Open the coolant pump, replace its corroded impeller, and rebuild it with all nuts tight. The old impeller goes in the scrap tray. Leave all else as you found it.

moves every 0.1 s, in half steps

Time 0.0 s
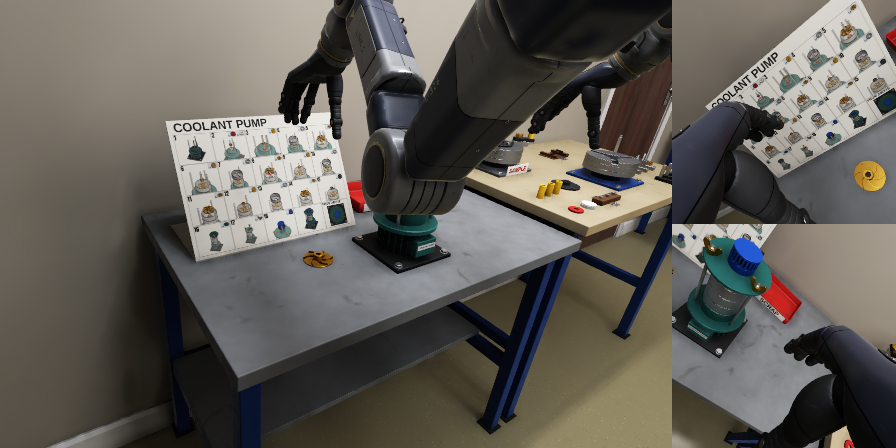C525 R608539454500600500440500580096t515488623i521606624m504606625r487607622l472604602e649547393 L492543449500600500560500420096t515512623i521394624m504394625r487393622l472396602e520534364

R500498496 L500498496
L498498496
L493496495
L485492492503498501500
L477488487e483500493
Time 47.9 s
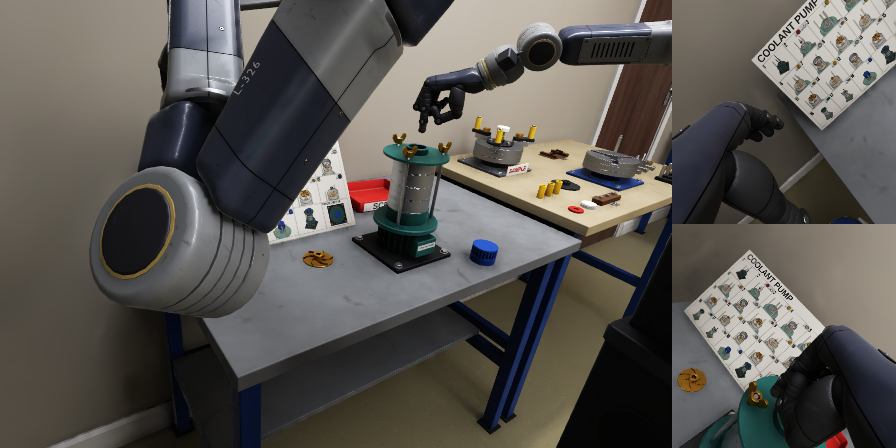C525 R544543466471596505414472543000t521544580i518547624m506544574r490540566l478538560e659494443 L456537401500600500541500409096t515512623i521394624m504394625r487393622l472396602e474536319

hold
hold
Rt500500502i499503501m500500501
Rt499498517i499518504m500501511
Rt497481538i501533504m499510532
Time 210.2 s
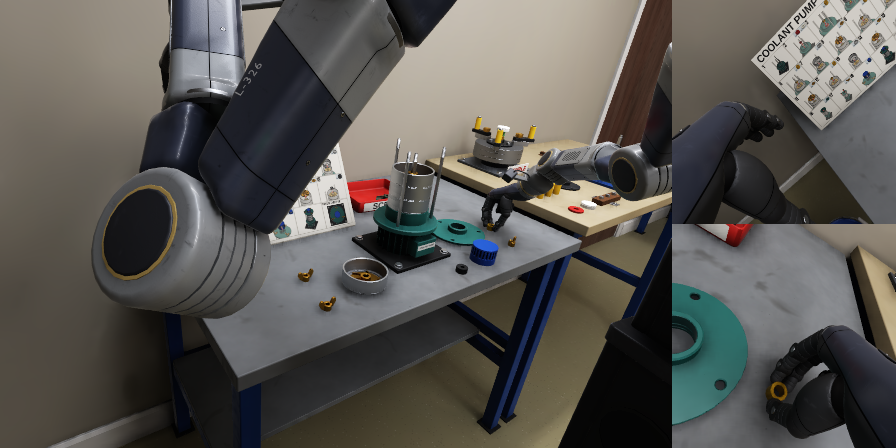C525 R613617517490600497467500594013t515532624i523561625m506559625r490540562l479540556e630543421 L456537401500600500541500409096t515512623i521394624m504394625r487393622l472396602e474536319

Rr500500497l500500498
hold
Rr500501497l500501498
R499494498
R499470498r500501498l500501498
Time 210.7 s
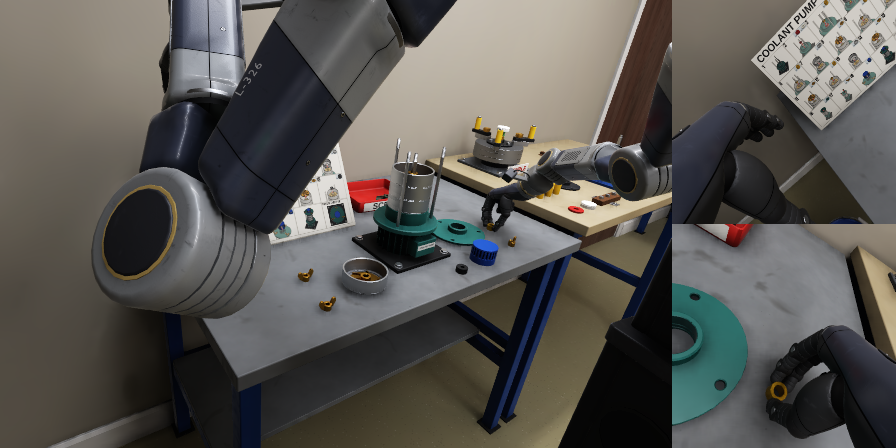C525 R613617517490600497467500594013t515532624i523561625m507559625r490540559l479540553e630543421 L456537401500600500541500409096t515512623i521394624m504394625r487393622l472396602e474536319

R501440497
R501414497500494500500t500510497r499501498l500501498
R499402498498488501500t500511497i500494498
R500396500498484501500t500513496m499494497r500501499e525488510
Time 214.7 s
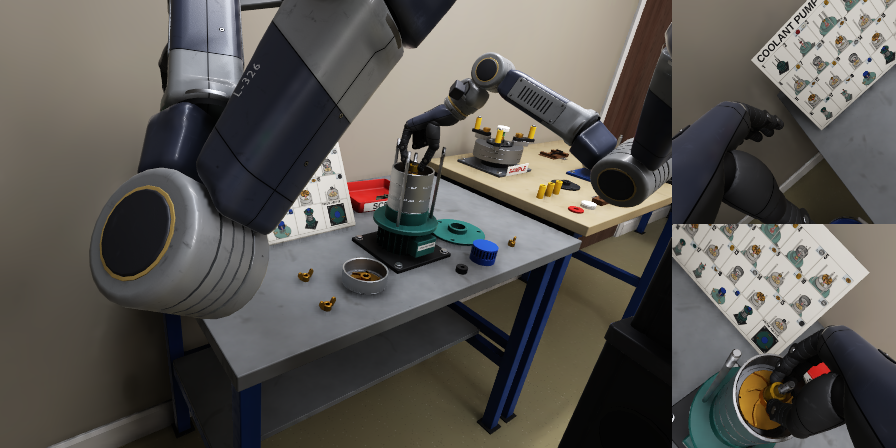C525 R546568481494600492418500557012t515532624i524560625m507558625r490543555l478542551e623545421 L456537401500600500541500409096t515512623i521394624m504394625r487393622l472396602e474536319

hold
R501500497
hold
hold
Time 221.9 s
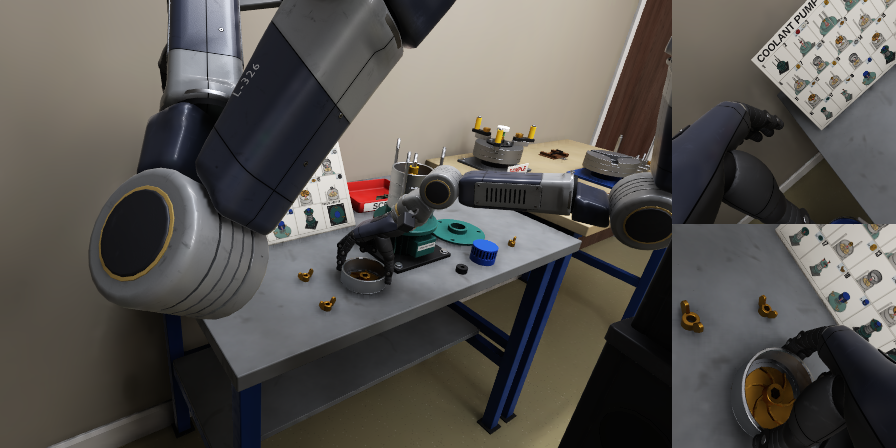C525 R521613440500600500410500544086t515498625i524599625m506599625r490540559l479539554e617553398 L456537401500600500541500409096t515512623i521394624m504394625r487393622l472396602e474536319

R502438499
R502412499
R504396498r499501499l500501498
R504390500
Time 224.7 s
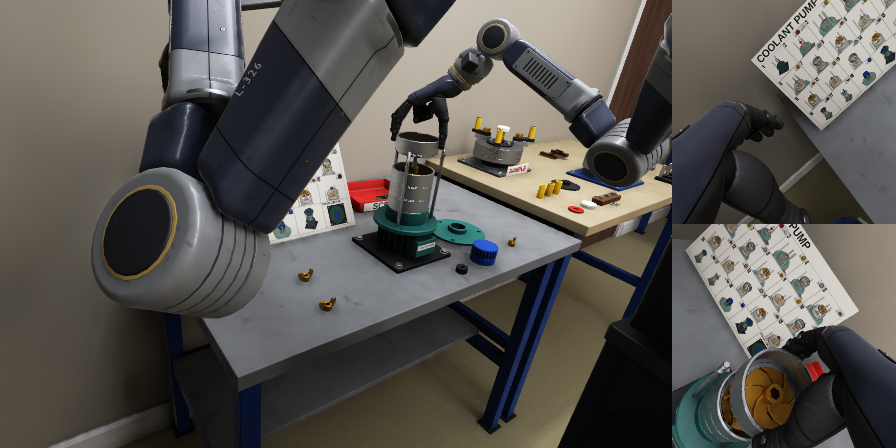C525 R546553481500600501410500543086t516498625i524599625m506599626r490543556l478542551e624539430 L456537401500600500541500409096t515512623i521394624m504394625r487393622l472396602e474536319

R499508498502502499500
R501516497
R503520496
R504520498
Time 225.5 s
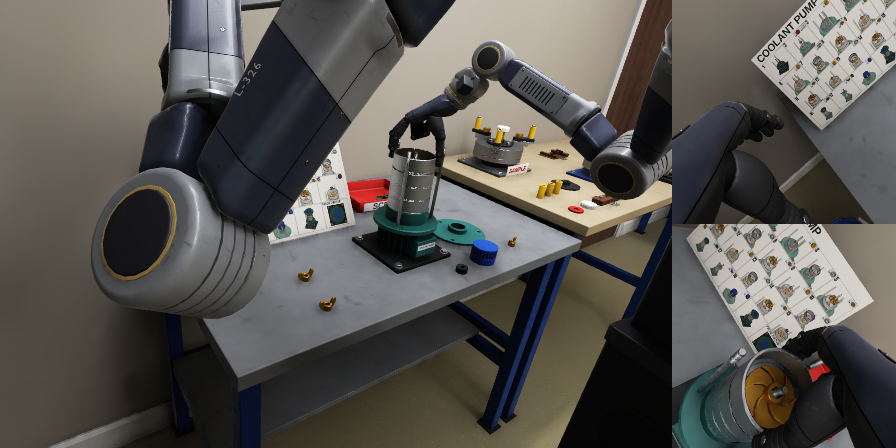C525 R546563480500600501410500544086t516498625i524599625m506599626r490543556l478542551e624543425 L456537401500600500541500409096t515512623i521394624m504394625r487393622l472396602e474536319

R502506499
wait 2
R502502499t502533499i498482502m500484500
Rt500499500i500499500m500499500
Rt500499500i500501500m500501500
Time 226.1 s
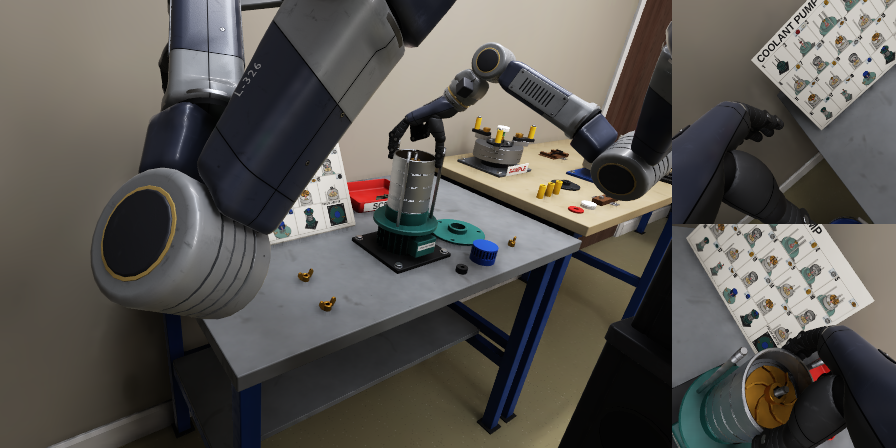C525 R546563480500600501410499544088t515496624i524600625m506600625r490543556l478542551e623543424 L456537401500600500541500409096t515512623i521394624m504394625r487393622l472396602e474536319

Rt500498500i500502500m500502500
Rt500498500i500503500m500503500
Rt500494499i500504499m500505500r500499502l500499501
Rt500494499i499504499r500500504l501498505
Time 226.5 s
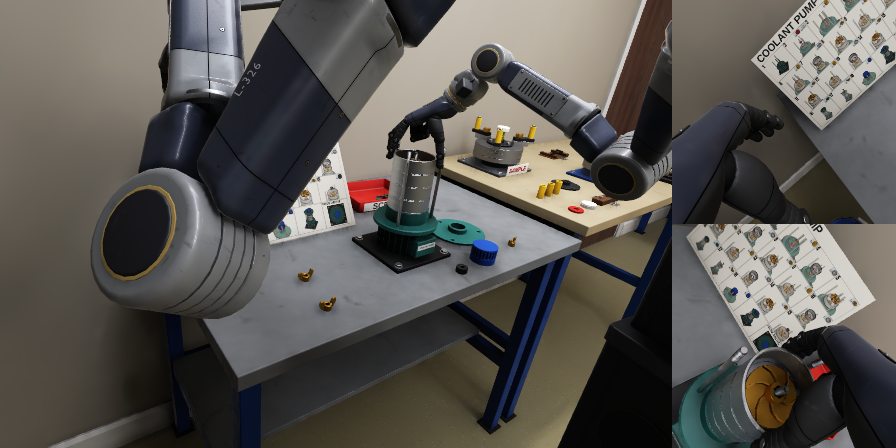C525 R546564480500600501410500544096t515491624i525604625m506604625r490543556l478542551e623543424 L456537401500600500541500409096t515512623i521394624m504394625r487393622l472396602e474536319

Ri499502500r500499504l500499503
Rt500499500r500497504l501498503
Rr500498504l501498503
R504486498r500499505
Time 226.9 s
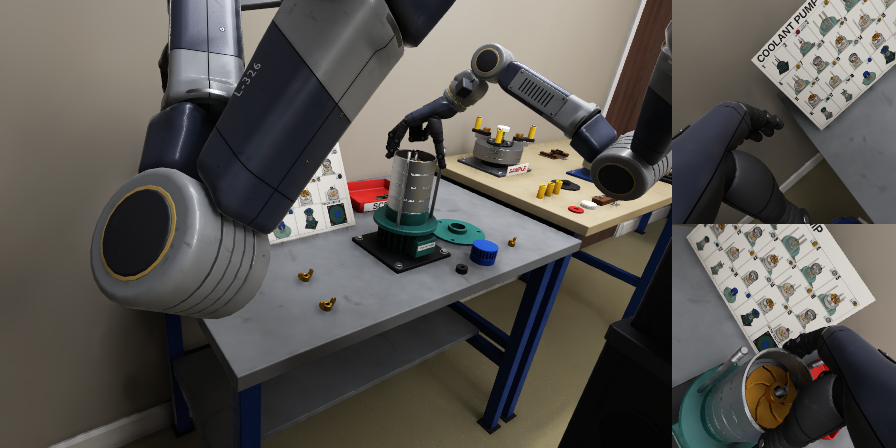C525 R546563480500600501410500544096t515487623i524605624m506606625r490540561l478539555e623543424 L456537401500600500541500409096t515512623i521394624m504394625r487393622l472396602e474536319

R504460498
R502440499t500509501i500499500m500492500l500501502
R501434497t500512501m500488500r500500501e502474539
R518444486500498500500t500513501m501488500e514484522
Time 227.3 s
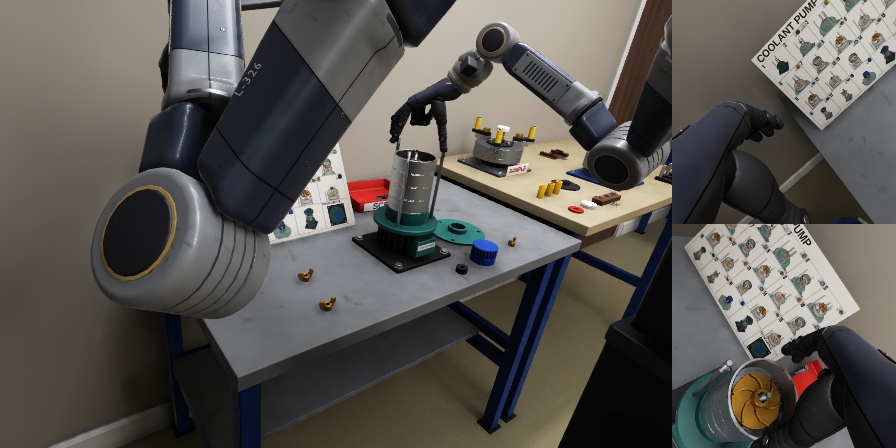C525 R546552480500600501410500544089t515495624i523601626m506598625r490540566l479539559e624539430 L456537401500600500541500409096t515512623i521394624m504394625r487393622l472396602e474536319

R548460466501494502500t500509500m501488500l500500501
R573476449501492502500t500506500m500488500
R583490444501492502500t500505500m500488500
R585506443498492501500t500508500m500488500
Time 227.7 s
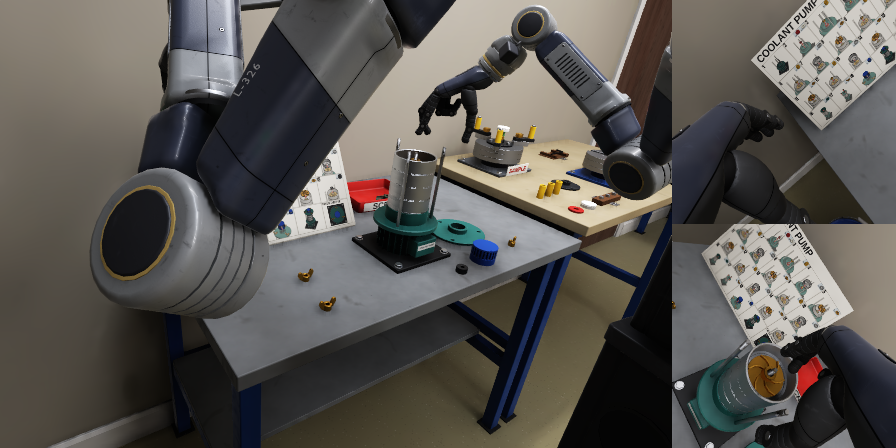C525 R559547471499600502408498539070t515506625i523599626m506583625r490540566l478539560e629543421 L456536401500600500541500409096t515512623i521394624m504394625r487393622l472396602e474536319

R582518444498490501500t500511500m500488500
R567538452500490500500t500510500m500495500
R550568465500492500500t500510500m500495500
R533588476498492501500t500498500i500504499m500499500
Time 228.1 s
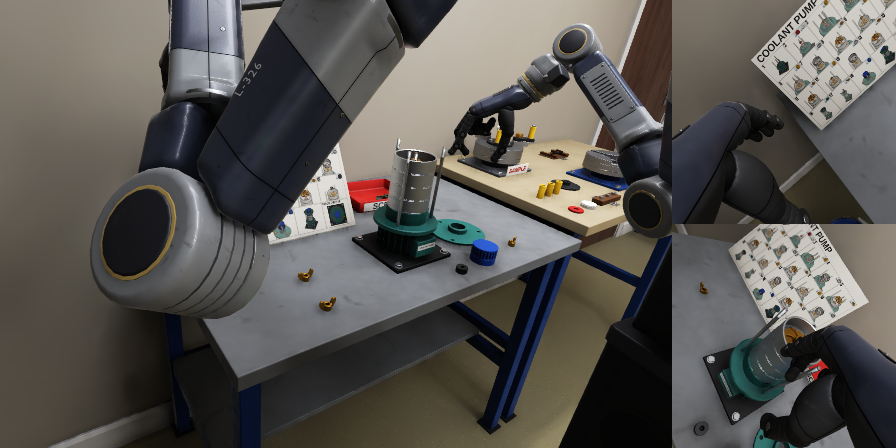C525 R573553462497600503406497534055t515516625i523599626m506573626r490540566l478539560e626551399 L456536401500600500541500409096t515512623i521394624m504394625r487393622l472396602e474536319

R520596485498490501500t501511498i500495501m500491498r500500499l500500499
R512600492500490500500t500501500i500501500m500499500r500501500l501500500
R508600494500492500500t500502500i500493499r500500501
R506600495500492500500t499500501i500493499r500500501
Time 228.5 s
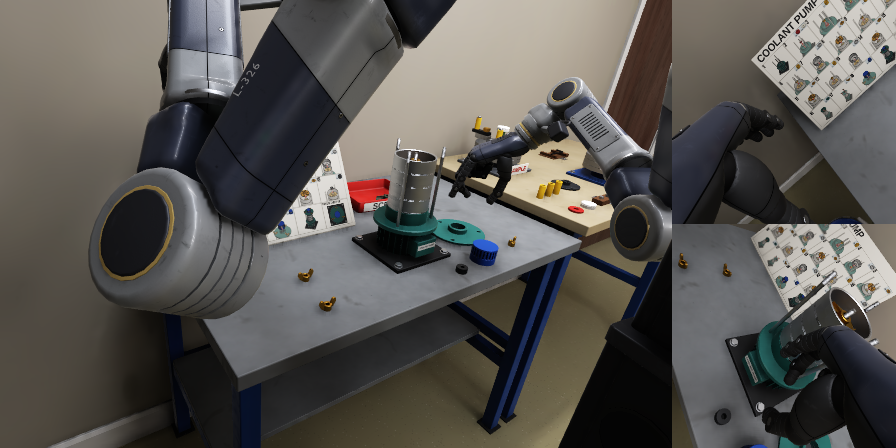C525 R577577459496600501404496527047t515521624i523597627m506569625r490540566l479539560e612554384 L456537401500600500541500409096t515512623i521394624m504394625r487393622l472396602e474536319

R505600497500492500500i500492499
R502598499501492502500t500502500i501491500
R502598499501492502500i501490500
R502582499503492501500i500489500
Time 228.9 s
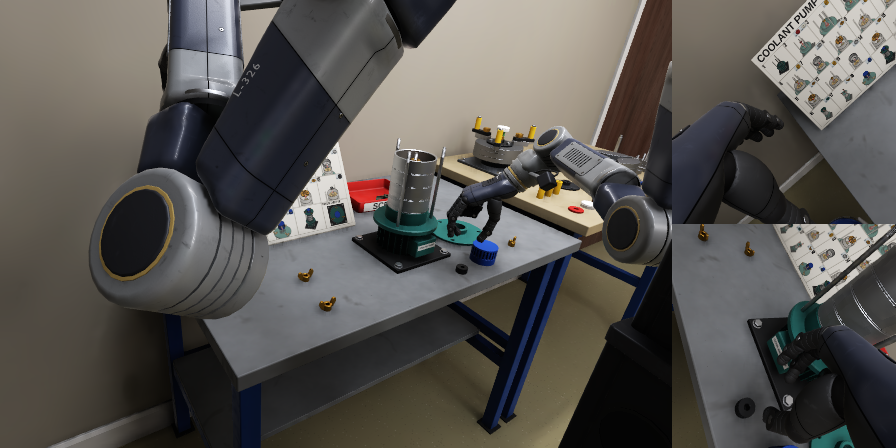C525 R577600459495600501402495521039t515523625i524584626m506570625r490540567l479539560e608553381 L456537401500600500541500409096t515512623i521394624m504394625r487393622l472396602e474536319

R503554501i500489500
R502526499500498500500t500506499i500497500m500497499r500500499
R501508497t502526492i499489498m499488496r500500497l500500498
R502500499t500499500i500495500m500501500r500500499l499500500
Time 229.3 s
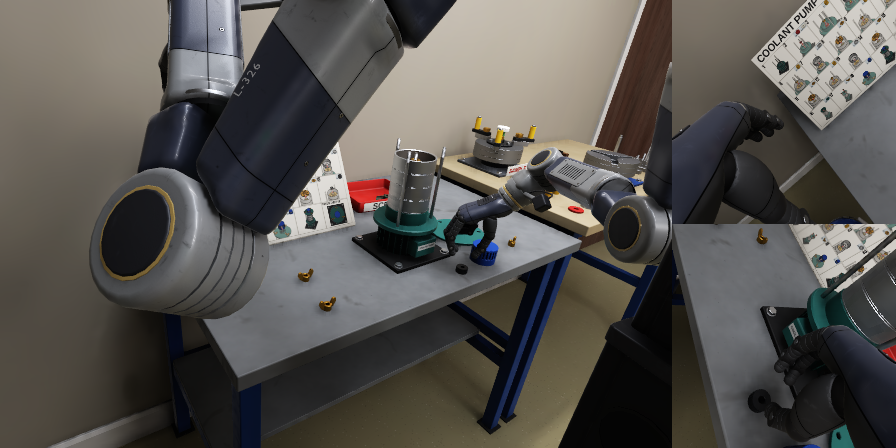C525 R577607459495600501402495518022t516533623i524574625m506566624r490540565l479539559e609553382 L456537401500600500541500409096t515512623i521394624m504394625r487393622l472396602e474536319

Rr500500501l500500501
Rt499485503l500500501
R502512499
R504534498
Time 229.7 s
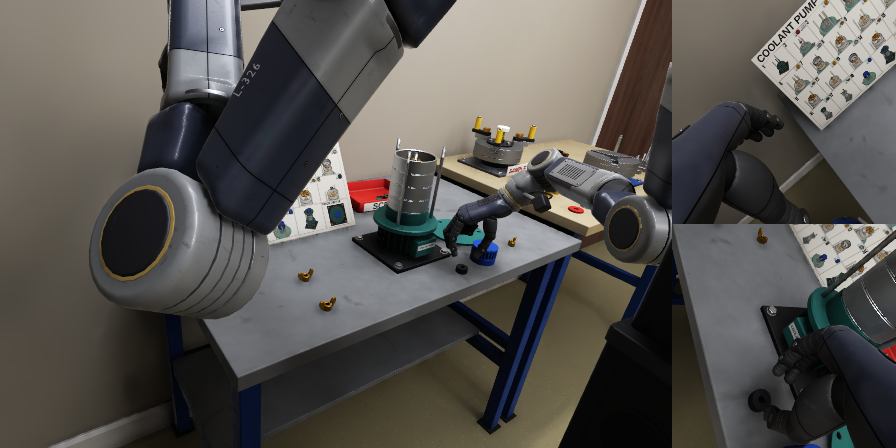C525 R577608459495600501402495518032t515524624i524570626m506570625r490540566l479539560e609553382 L456537401500600500541500409096t515512623i521394624m504394625r487393622l472396602e474536319

R504546498
R502540499
R502526499
hold
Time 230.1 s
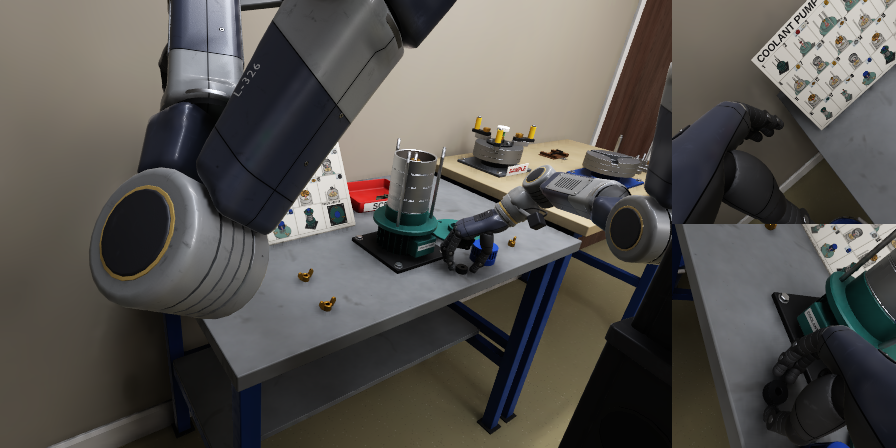C525 R578617459495600501402495518032t515523624i524570626m506570625r490540566l479539560e610554383 L456537401500600500541500409096t515512623i521394624m504394625r487393622l472396602e474536319

hold
hold
Rt500504500i500493499m500495500
hold
Ri500494500m500495500
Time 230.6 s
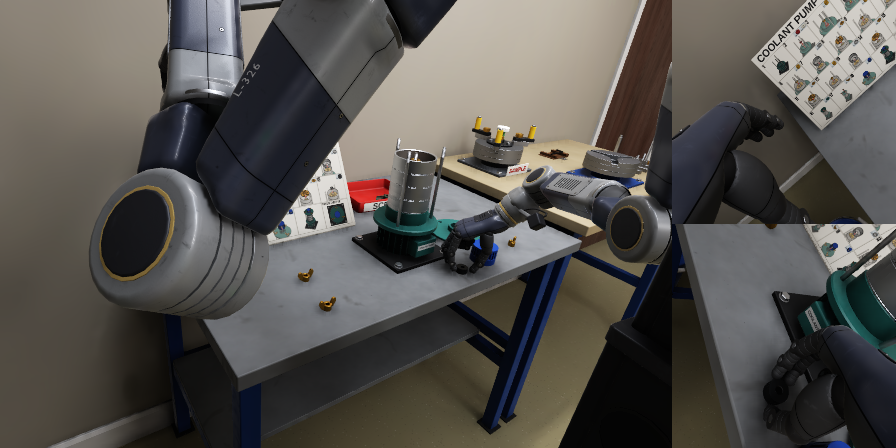C525 R578617459495600501402495518026t515525624i524565625m506567625r490540566l479539560e610554383 L456537401500600500541500409096t515512623i521394624m504394625r487393622l472396602e474536319

Rt500504500i500496500m500495500
Rt500504500i500497500m500495500
Rt500504500i500499500
Rt500505499i499497499m500498499
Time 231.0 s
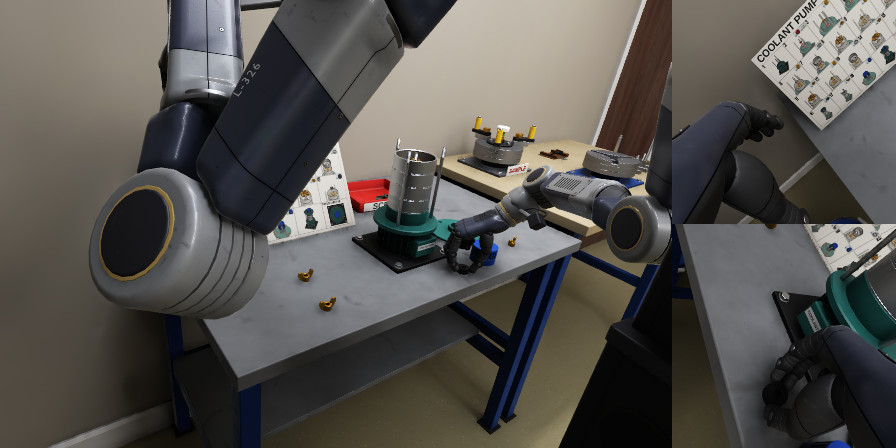C525 R578617459495600501402495518022t515526625i524563626m506562626r490540566l479539560e610554383 L456537401500600500541500409096t515512623i521394624m504394625r487393622l472396602e474536319

Rt501515496i499493498m500495497r500500497l500500498
Rt502524492i498489496m499491495l501500497
Rt502525492i498488496m499490496r500500497
Rt502525492i498487496m499489496r500500497l501501497
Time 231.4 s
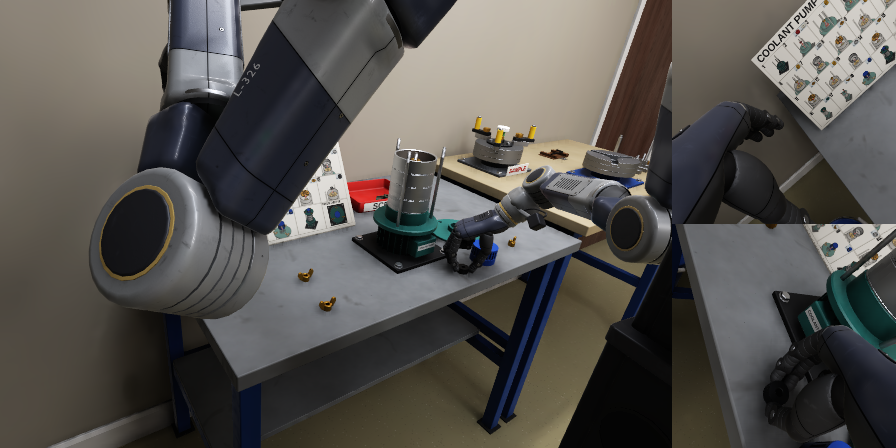C525 R578617459495600501402495518018t515528624i524561625m506561624r490540563l479539557e610554383 L456537401500600500541500409096t515512623i521394624m504394625r487393622l472396602e474536319

Rr500500497
Rr500500497l500500498
Ri497487495r500500497l500500498
hold
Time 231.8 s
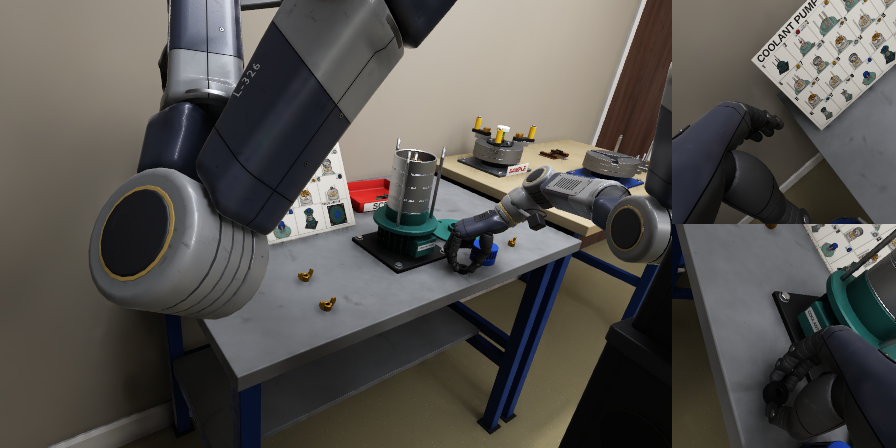C525 R578617459495600501402495518017t515528624i524561625m505560625r490540559l479540554e610554383 L456537401500600500541500409096t515512623i521394624m504394625r487393622l472396602e474536319

R501484497r500501497l500501498
R501454497
R502424499500494500500
R502404499500484500500r499501499l500501499
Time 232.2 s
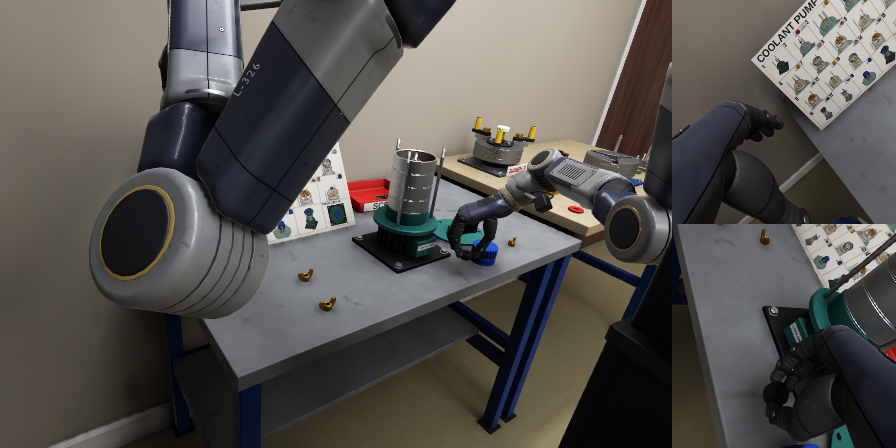C525 R578605459495600501401495515017t514528624i524561625m505560625r490541557l479541552e609554382 L456537401500600500541500409096t515512623i521394624m504394625r487393622l472396602e474536319

R502394499500476500500
R501392497500474500500e560498546
R500392500498474501500r500502499e570492558
R502394499498474501500e571486569
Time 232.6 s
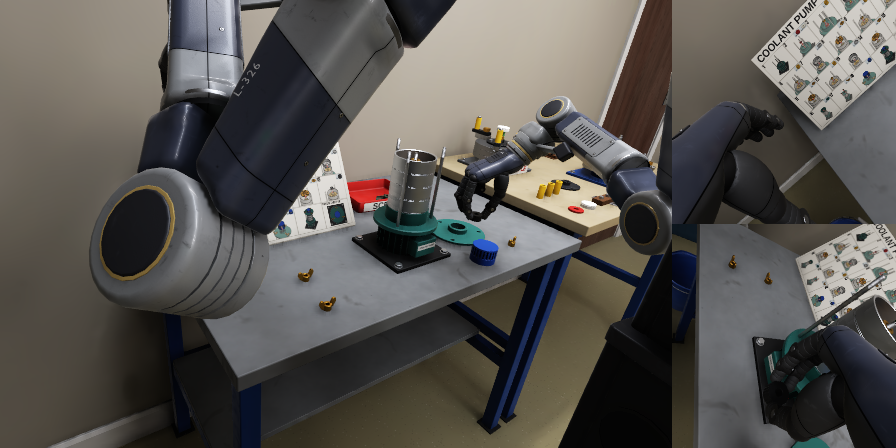C525 R577581459495600500400495496017t514528624i524561625m505560625r490543556l478542551e620553391 L456536401500600500541500409096t515512623i521394624m504394625r487393622l472396602e474536319

R496392502498472501500
R493394504498474501500
R488400508500468500500
R481408512501454502500e548440619
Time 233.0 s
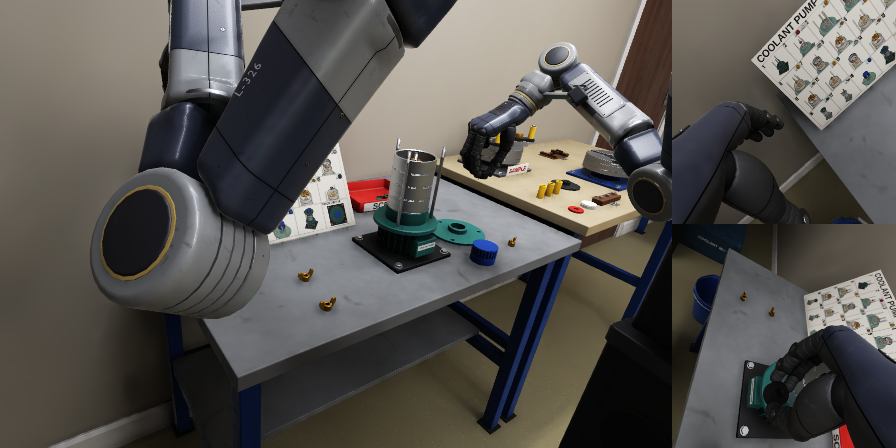C525 R575558460496600500404496471017t514528624i524561625m505560625r490543556l478542551e633546411 L456537401500600500541500409096t515512623i521394624m504394625r487393622l472396602e474536319

R470422520499442503500e546414634
R458444528498434501500e527394639
R447466536500432500500e488392630
R438484541500430500500e450396616
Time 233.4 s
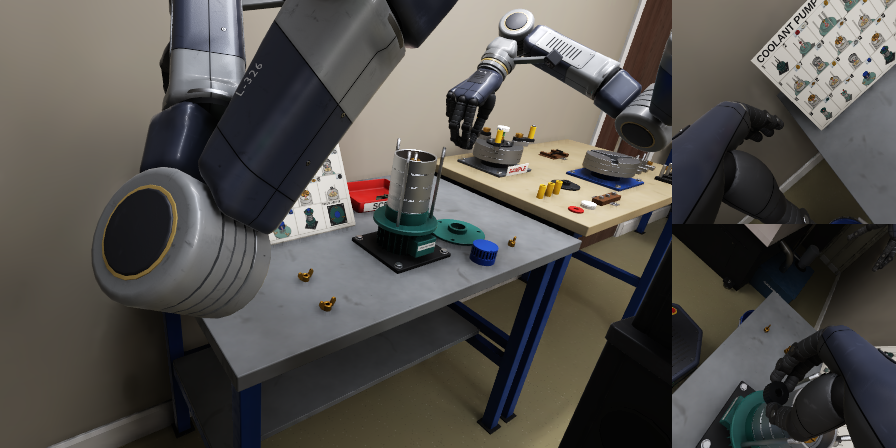C525 R567548466497600497425495433017t514528624i524561625m505560625r490543556l478542551e637525440 L456536401500600500541500409096t515512623i521394624m504394625r487393622l472396602e474536319

R432494542500430500500e415404598
R430498543501430502500e393406580
R434506543501436502500e379418558
R438520541501446502500
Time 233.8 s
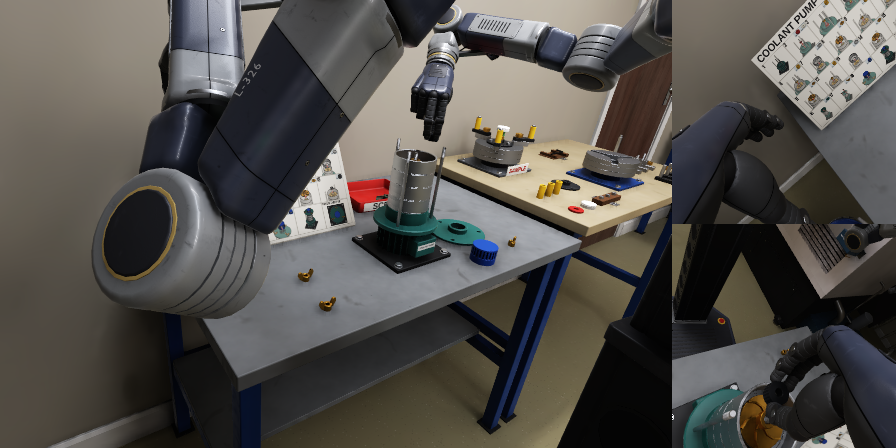C525 R550549477499600495474495404017t514528624i524561625m505560625r490543556l478542551e615505458 L456537401500600500541500409096t515512623i521394624m504394625r487393622l472396602e474536319

R456530527501462502500
R481534512
R501526502
R508512498502500499500
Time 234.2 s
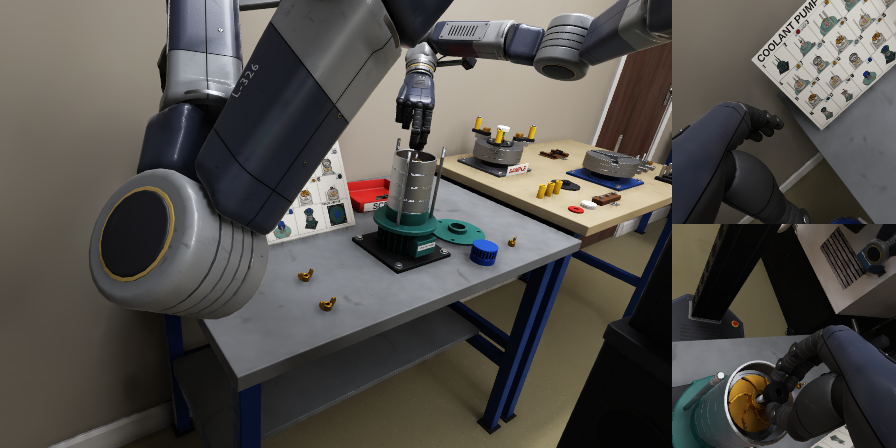C525 R545554480499600495485495401017t514528624i524561625m505560625r490543556l478542551e601502459 L456537401500600500541500409096t515512623i521394624m504394625r487393622l472396602e474537319

hold
hold
hold
R501502497
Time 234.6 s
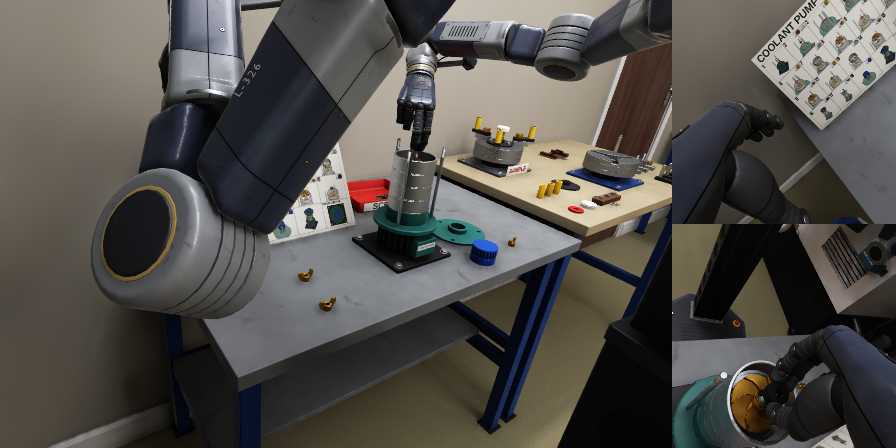C525 R545555480499600495486495401017t514528624i524561625m505560625r490543556l478542551e601502459 L456537401500600500541500409096t515512623i521394624m504394625r487393622l472396602e474537319

R502506499
R504512498
R504516498t504525491i498486495m500491496
R504516498
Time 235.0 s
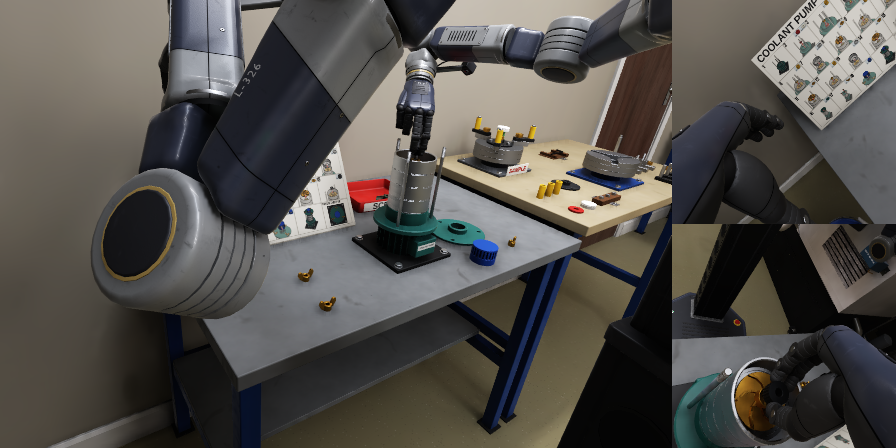C525 R546558480499600495486495401017t514528624i524561625m505560625r490543556l478542551e601503458 L456537401500600500541500409096t515512623i521394624m504394625r487393622l472396602e474537319

R501514497
R501508497
hold
hold
R504502498506546499500t504523492
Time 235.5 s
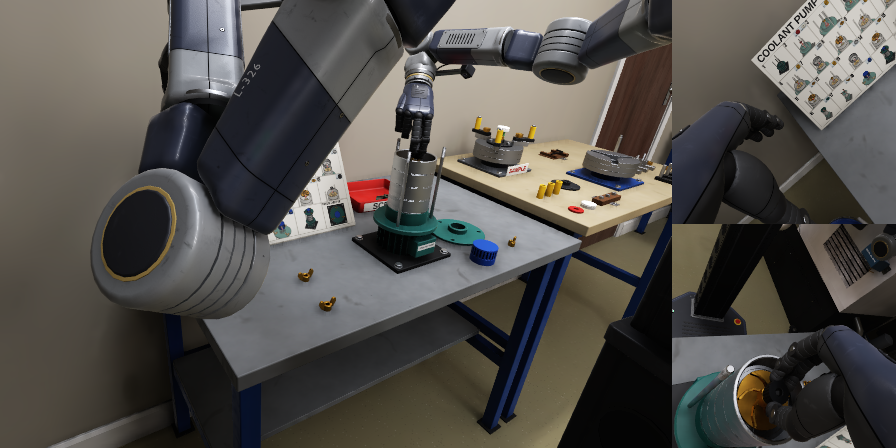C525 R545559480499600495486495401017t514529624i524561625m505560625r490543556l478542551e600504458 L456537401500600500541500409096t515512623i521394624m504394625r487393622l472396602e474536319

R504502498510592497500e611544488
R506500499506608499500
R508502498502610499500
R505502497500612500500e594558447
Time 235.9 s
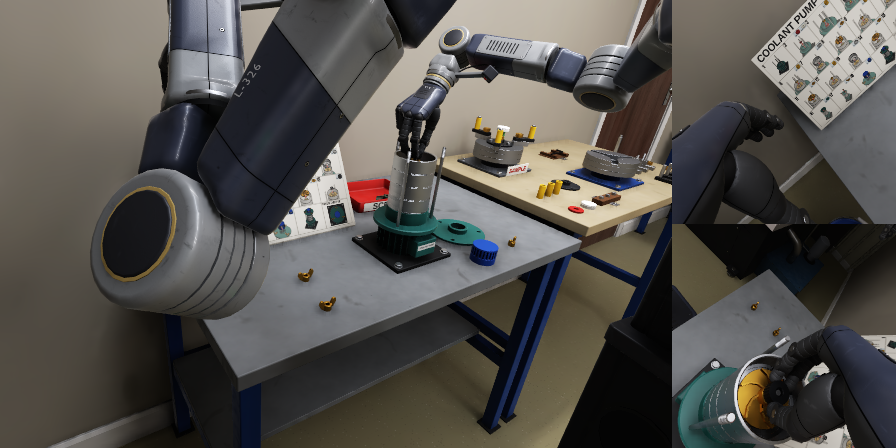C525 R546559480500600500423500437017t513529624i525561625m505561625r490543556l478542551e623515453 L456537401500600500541500409096t515512623i521394624m504394625r487393622l472396602e474537319

R505502497500610500500t506522493i497487496
R506502495501608502500
R506502495500606500500i497487495m501491496
R505502493500604500500t506520493
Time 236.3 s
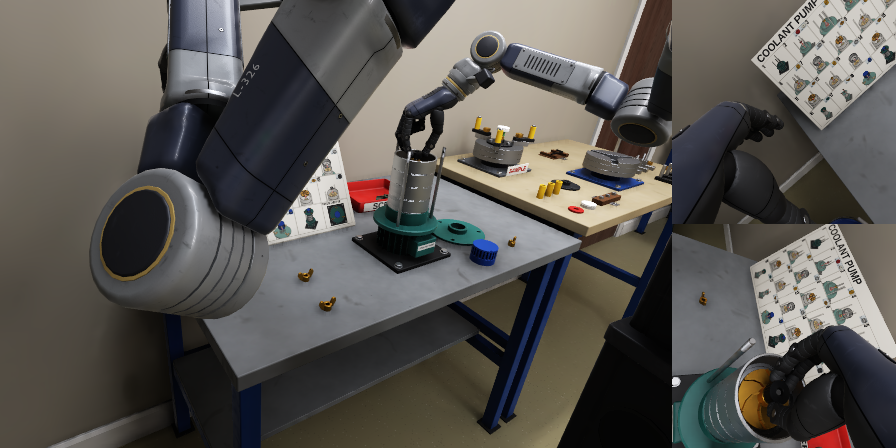C525 R546559480500600501400500503017t513529624i524561626m505561625r490543556l478542551e637525441 L456537401500600500541500409096t515512623i521394624m504394625r487393622l472396602e474537319

R503502492500602500500t506519494i497487495m500491497
R503502492498602501500t506520493m500490496e481536472
R503500492498602501500t506523491i497485494m499488495
R500502491500604500500t506524491i497484494
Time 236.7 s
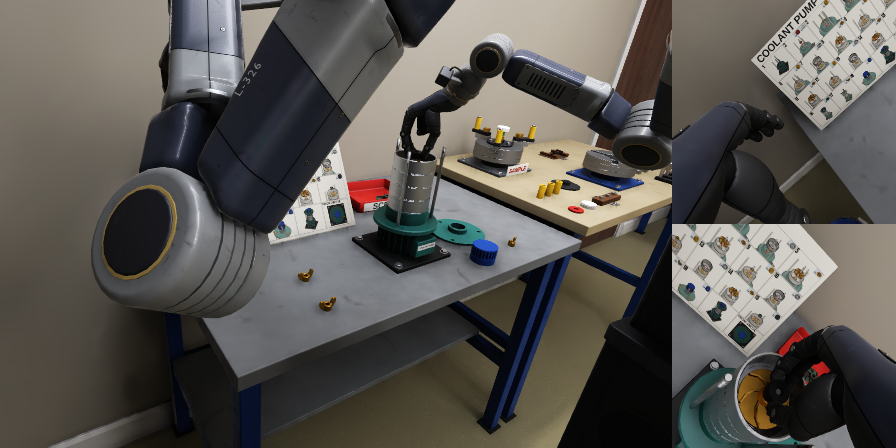C525 R546560480500600500438500578017t514530624i524562625m506562625r490543556l478542551e633533434 L456537401500600500541500409096t515512623i521394624m504394625r487393622l472396602e474536319

R498502492500608500500t506526490i497482493m500487494e419520508
R498500492500610500500t506528489i497481493m500486494e408504523
R497500495500610500500e398492525
R497500495500590500500
